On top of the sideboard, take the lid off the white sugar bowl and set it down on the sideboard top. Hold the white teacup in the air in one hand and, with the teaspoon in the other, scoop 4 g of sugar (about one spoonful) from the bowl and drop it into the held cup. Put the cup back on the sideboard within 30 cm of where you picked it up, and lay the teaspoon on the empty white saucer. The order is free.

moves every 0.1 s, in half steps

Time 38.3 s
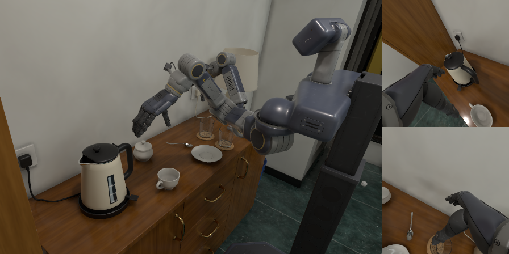C528 R515613554485599498423490563096t515488623i521606624m504606625r487607622l472604602e568625499 L479604447495600508585500552096t515512623i521394624m504394625r487393622l472396602e545605493

R503498500 L503498500
hold
Li501500500r500511501l500502501
Li502500500m501500500r500542494l502524507
Li502500500m502500500r502563467l506554496
Lr503550448l507560468
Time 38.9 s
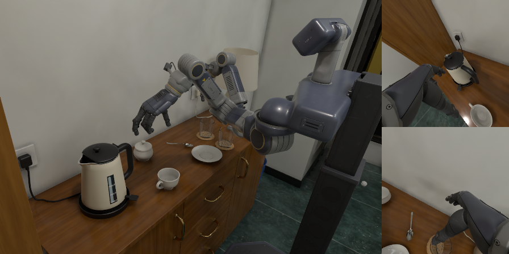C528 R515613554486599498423490563096t515488623i521606624m504606625r487607622l472604602e568625500 L479604447495600508585500552096t515512623i523394624m505394625r488451601l476439605e545605493

Ll505537455
Ll501510465
Ll500500486
Lt500499500i501502501m500501500r500499495l500499494
R499512473491490508500 L474498491505500504500t500491501i500512501m500509500
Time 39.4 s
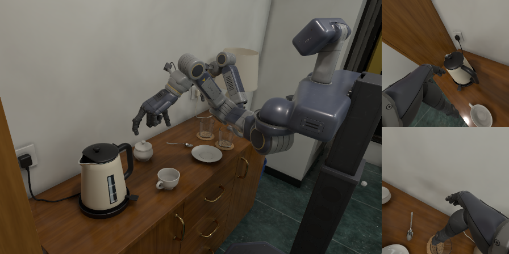C528 R514614553485599497423490563096t515488623i521606624m504606625r487607622l472604602e568625500 L478604447495599509585500552096t515511623i524396625m506395625r490460568l479461561e545605493

R494534432478476521500 L428498480512500507500t500489501i500514501m500512500
R488546407473470527500 L400500470515500510500t500486501i500511500m500512500
R488548402472472524500 L393500469517498511500t500488500i500510499m500512500
R488548402473480520500 L393498469517498511500t500487500i500511500m500512500e438472465
R488546405475486518500e551542444 L395498470517500511500t500487500i500512500m500512500e439470458
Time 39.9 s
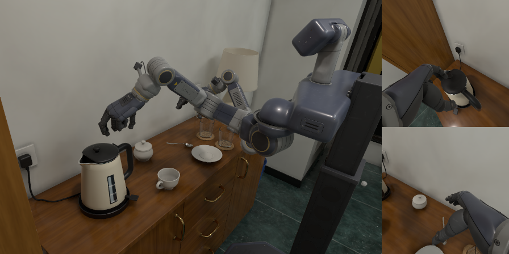C528 R510626527468589468413485546096t515488623i521606624m504606625r487607622l472604602e578637487 L449604440487596523585499553060t515491624i523417625m506415625r490460566l479461560e528597485

R488546405477492515500e560540446 L396498472517500511500t500488500i500512500m500512500e440476453
R488548402480494512500e565540453 L396498472517498514500t500490500i500512500m500512500e442480447
R488550402478494511500 L394498472517498514500t500491500i500505500m500507500e445482444
R486548403478496511500 L394498472515498513500t500498500i500504500m500505500e447480438
R486548403480496512500 L398498473515498513500t500497500m501503500
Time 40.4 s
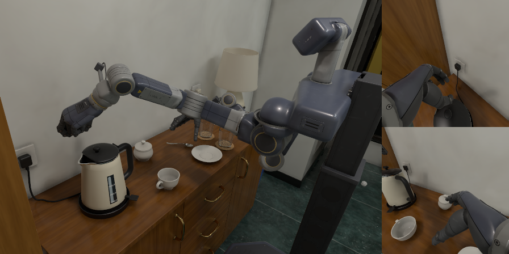C528 R505640499461576449412484544096t515488623i521606624m504606625r487607622l472604602e597648474 L419604432477590537585500553034t515478624i523430625m506429625r490460566l479461560e512590470

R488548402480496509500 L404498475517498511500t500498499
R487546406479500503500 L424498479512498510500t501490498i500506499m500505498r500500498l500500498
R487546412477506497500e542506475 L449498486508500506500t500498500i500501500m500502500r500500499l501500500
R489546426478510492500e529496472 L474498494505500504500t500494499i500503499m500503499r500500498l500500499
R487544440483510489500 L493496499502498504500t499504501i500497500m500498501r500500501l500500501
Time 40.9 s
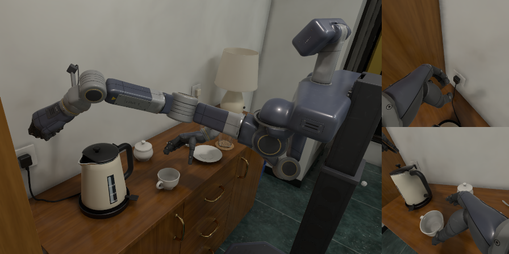C528 R501651476459566437413493549096t515488623i521606624m504606625r487607622l472604602e611653468 L403603428473585545585499553024t515472624i523433625m506433625r490460565l479461559e503588455

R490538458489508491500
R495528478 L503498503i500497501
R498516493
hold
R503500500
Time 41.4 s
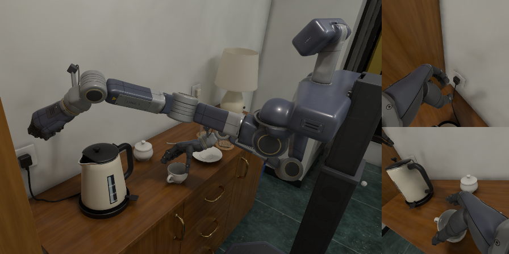C528 R499658470459564435415499553096t515488623i521606624m504606625r487607622l472604602e613652467 L403603428471585545584500554030t515476624i523431626m506431625r490460566l479461560e503588455

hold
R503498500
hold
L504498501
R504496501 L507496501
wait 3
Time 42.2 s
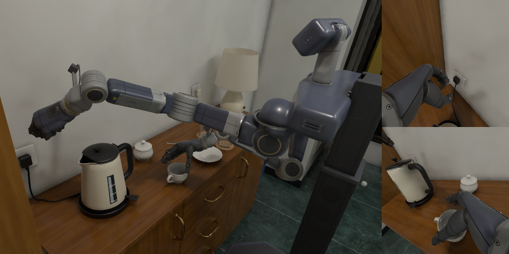C528 R499658470459564435415499553096t515488623i521606624m504606625r487607622l472604602e613652467 L403603429471585545584500554030t515476624i523431626m506431625r490460566l479461560e504588456

R511514506498500499500
R518530512
R519534515
R514532511
R508528506
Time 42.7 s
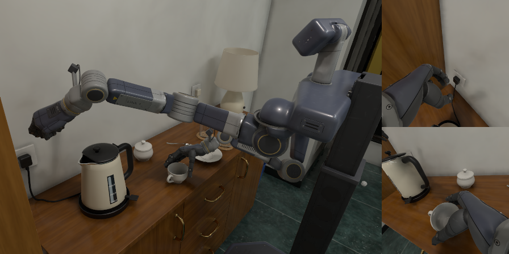C528 R502665472460564435415500553096t515488623i521606624m504606625r487607622l472604602e618656471 L403603429471585545584500554030t515476624i523431626m506431625r490460566l479461560e504588456

R506522502
R504514501
R503508500501498498500
R503506500
R503502500
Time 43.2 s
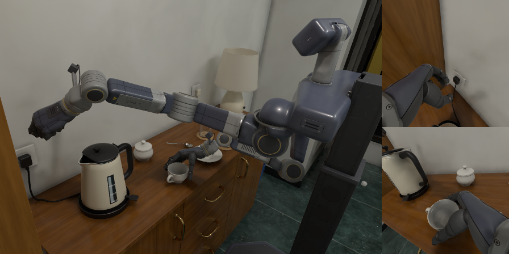C528 R503669473461565435415500552096t515488623i522607624m504606625r487607622l472604602e619657472 L403603428471585545584500554030t515476624i523431626m506431625r490460566l479461560e503588456

hold
Ri499498501
hold
hold
hold
Rt500508501i500489501m500492500r500492500l500494503
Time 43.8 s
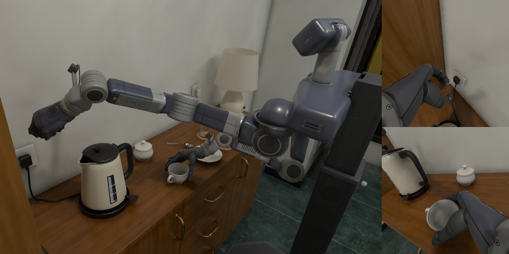C528 R503669473461565435414501552096t515488623i521604625m504606625r487606622l472604602e619657472 L403603428471585545584500554030t515476624i523431626m506431625r490460566l479461560e503588456

Rt500511501i500486501m500488500r500488500l500491505
Rt500513501i500487500m500488500r500488500
Rt500502500i500502500m500494500l501495503
Rt500505501i500500501m500502500
Rt500510502i500495501m500502500
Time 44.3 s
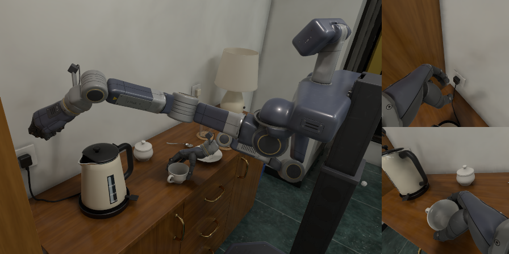C528 R503669473461565435415501552082t515498624i521595626m504595625r488593622l473593608e619657472 L403603428471585545584500554030t515476624i523431626m506431625r490460566l479461560e503588456

Rt501515502i500490501m500500501
Rm500499500
Rt501513501i500489501m500497500r500497500l499500500
hold
R506490505r500498500
R511472512i500491501
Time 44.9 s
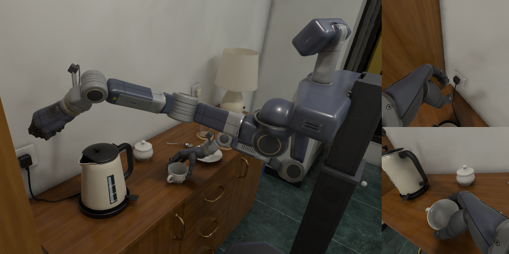C528 R503668473461565435414501552077t515501625i521594625m504593626r488590622l473590609e619657472 L403603428471585545584500554030t515476624i523431626m506431625r490460566l479461560e503588456

R520464527e495496496 L520498519
R533468548i499489501 L551498555
R545478565 L572504580e552518587
R552486579 L576514584
R555488581 L574526580
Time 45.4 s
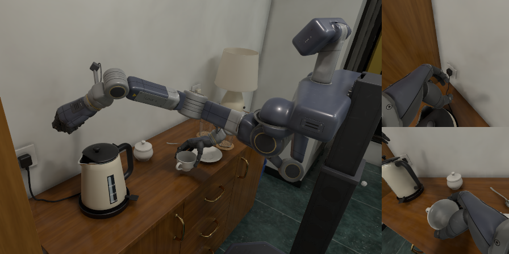C528 R512662488460565435415500552077t515502625i520594625m504593626r488590622l472590609e621660477 L416605443471585545584500554030t515476624i523431626m506431625r490460566l479461560e514592473

R554488579e509516533 L571534577
R553488580e503512528 L570538576
R555488581e497510529 L570540576
R553488580e491508526 L571540577
R551488576e484504523 L573538578
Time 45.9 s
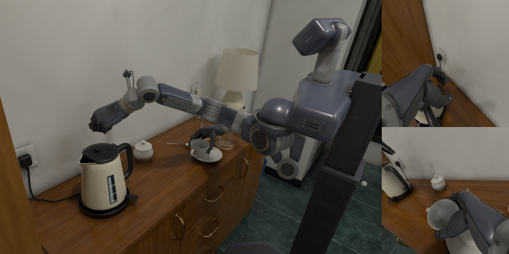C528 R527659510461565435415500552077t515502625i520594625m504593626r488590622l472591609e622664486 L435616465471585545584501554030t515476624i523431626m506431625r490460566l479461560e536605489

R543490561e482502516 L571538577
R530494543 L570540576
R518496522 L568542574e587538514
R508496506 L567544573e587536507
L564550571e582540498
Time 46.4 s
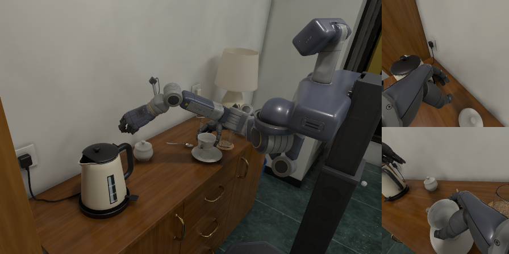C528 R534657521461565435414500552077t515502625i520594625m504593626r488590622l472591609e619664489 L454628486471585545584500554030t515476624i523431626m506431625r490460566l479461560e561616495

L559558567e574544489
R501500498 L548560558e562542484
L533558548
L515548536
L503534521
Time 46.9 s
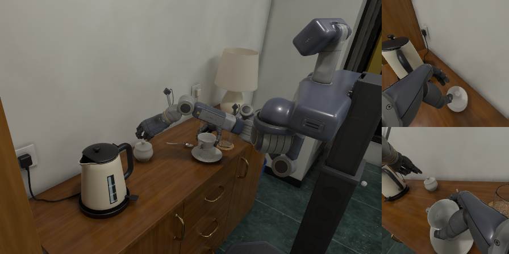C528 R534657521461565435414500552077t515502625i520594625m504593626r488590622l472591609e619664489 L465643502471585545584500554030t515476624i523431626m506431625r490460566l479461560e577627491

L498518509
hold
L501500498500502500500
hold
hold
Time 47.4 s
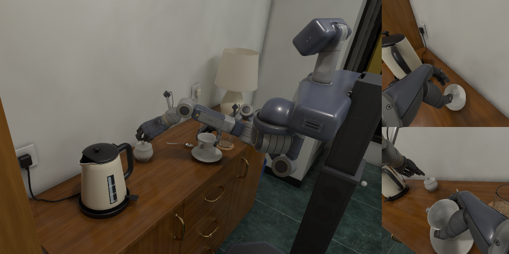C528 R534657521461565435414500552077t515502625i520594625m504593626r488590622l472591609e619664489 L465646503472585545585500553030t515476624i523431626m506431625r490460566l479461560e577628490

hold
hold
R500500497 L498498496
hold
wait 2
L496514507
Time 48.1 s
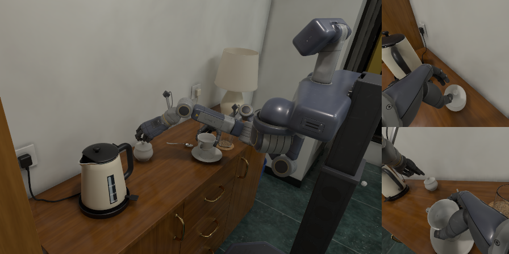C528 R533657520461565435414501552077t515502625i520594625m504593626r488590622l472591609e619664489 L464646503472585545585500553030t515476624i523431626m506431625r490460566l479461560e576628490

L490530515
L490534515
L493530515500498500500
L494524511
L495516509
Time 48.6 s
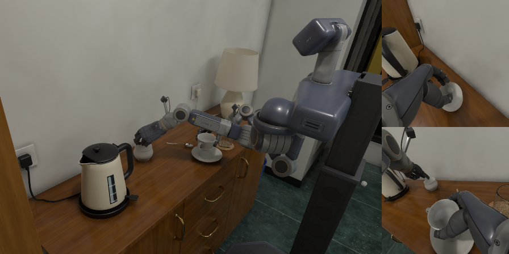C528 R533657520461565435414501552077t515502625i520594625m504593626r488590622l472591609e619664489 L462654507471585544584500554030t515476624i523431626m506431625r490460566l479461560e575632489

L498510506
L499506502
hold
hold
hold
Lt500494500i500506500m500505500
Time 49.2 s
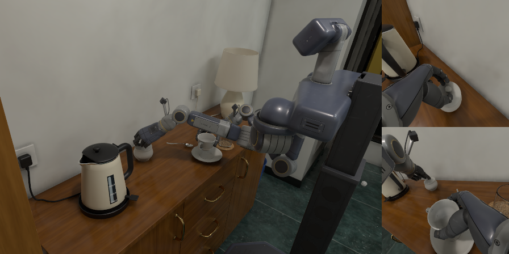C528 R533657520461565435414500552077t515502625i520594625m504593626r488590622l472591609e619664489 L461656508471585544584500554030t515475624i523431626m506431625r490460566l479461560e574632488

hold
Li500506500m500505500
Lt500496500i500506500m500505500
Lt500496500i500506500m500505500
Lt500501500i500506500m500505500
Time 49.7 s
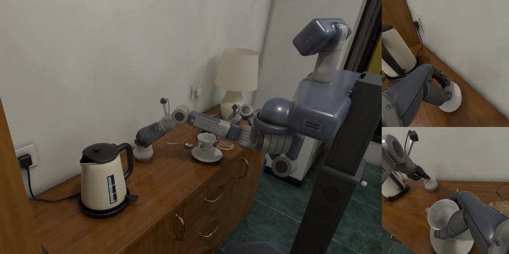C528 R533657520461565435414500552077t515502625i520594625m504593626r488590622l472591609e619664489 L461656508471585544584500554015t515470625i524440626m506440626r490460566l479461560e574632488

Rt502512500i500489501 Li500501500m500505500
Li500500499m500506500
Lt501497499i500504499m500501499
Lt501490498i499507498m500502498r500500499l500500499
Lt501486496i499508498m500503497r500500497l501500497
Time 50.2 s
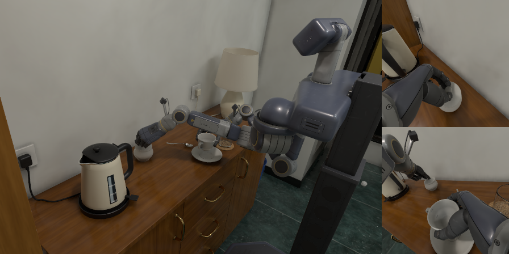C528 R533657520461565435414500552077t515502625i521593625m504593626r488590622l472591609e619664489 L461656508471585544584500554014t515472625i524442626m506443625r490460566l478461559e574632488

Lt501487497m500504498
Lr500500497l501499497
Lr500500497l501500498
L501494498r500500497l500500498
L501484498r500500497l500500498e498486509
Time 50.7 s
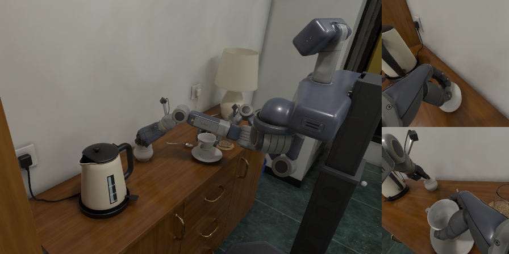C528 R533657520461565435414500552077t515502625i521593625m504593626r488590622l472591609e619664489 L461655508471585544584500554013t514470624i525442626m507442625r490460561l479460555e574632488

L501470498
L503460497500502500500t502489497r500499497l500499498
L506448489500504500500
L511438483501510498500t502487497i498509497m499506498l500499498
L519446474501518498500t502486496r499499499
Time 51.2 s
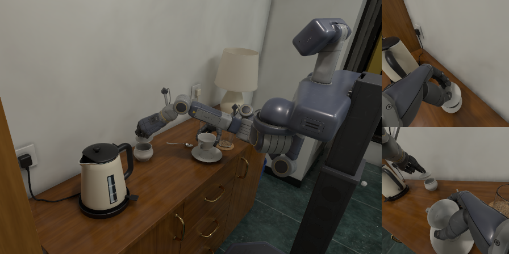C528 R533657520461565435414500552077t515502625i521593625m504593626r488590622l472591609e619664489 L463642506475585546587499549013t514470624i525442626m506443625r491459557l479459552e574626492

L526468462500528500500t503485496l500499499
L531494456500536500500i497509497r499499499l500499499
L534516450500542500500m500506497r500499499e489516491
L532532449500544500500r500498499e482524488
L531540453500542500500
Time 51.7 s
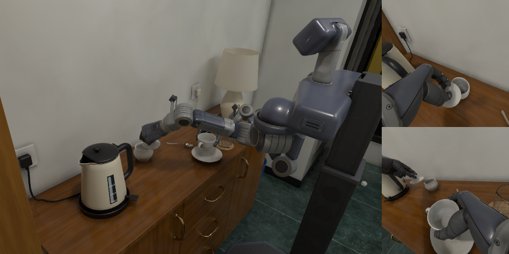C528 R533657520461565435414500552077t515502625i521593625m504593626r488590622l472591609e619664489 L472645493493585552599499515012t515470624i524442626m507443625r490457556l478458551e572629490

L529552459500536500500
L524566465500526500500
L518574476500516500500
L513572485500510500500e514536473
L508562491e514524480
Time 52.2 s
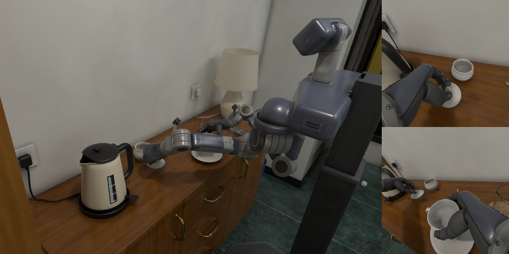C528 R533657520461565435414500552077t515502625i521593625m504593626r488590622l472591609e619664489 L477664486503585553600499496012t515470624i524442626m507443625r490457556l478458551e571640482

L504546495500502500500e511518486
L501530498e508512491
L502516501
L503506500
hold
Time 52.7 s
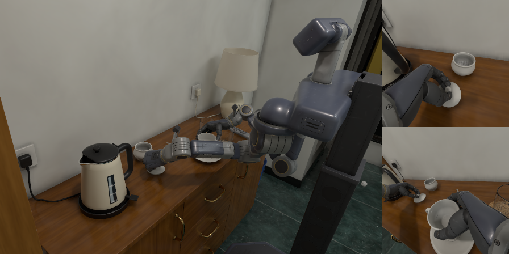C528 R533657520461565435414500552077t515502625i521593625m504593626r488590622l472591609e619664489 L477670486503585553600499495012t515470625i524442626m507443625r490457556l478458551e573643480

L501500498t501485496i498510496m499505498
hold
hold
Lt501492498i499505499m500502499
Lt501500500i500499500m501500500
Lt501501500i500498500m501498500
